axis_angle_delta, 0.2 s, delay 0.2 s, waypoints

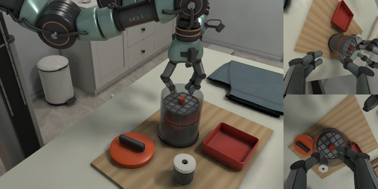R 642 -85 977, 0 0 -100, 83 56 0, 29, tips 0 -24 145, 12 23 147, -12 23 147. L 644 59 985, 1 -50 -86, 2 -86 50, 42, tips 0 30 145, 12 -29 147, -12 -29 147. Base. Camera 720 -687 1372, -25 78 -57, 95 30 0

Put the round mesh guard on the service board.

right position: 0.0 -0.1 -2.8; rotation: 0.21 -0.14 0.97 0.3; gripper: 3.1; thumb: 0.0 0.0 0.0; index: 0.0 0.0 0.0; middle: 0.0 0.0 0.0
left position: 0.0 -0.1 0.0; gripper: 4.2; thumb: 0.0 0.1 0.0; index: 0.0 0.0 0.0; middle: 0.0 0.0 0.0
base: 0.0 0.0 0.0
